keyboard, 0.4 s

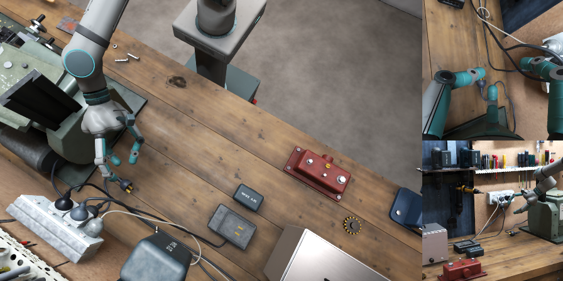R -250 665 123, 15 67 -73, -89 -24 -40, 59, tips 0 -26 179, 56 32 179, -23 13 179. Camera 867, 0 96 27, 100 0 0

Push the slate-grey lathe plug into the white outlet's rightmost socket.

> a3 f22 s4 i8 q10 j10
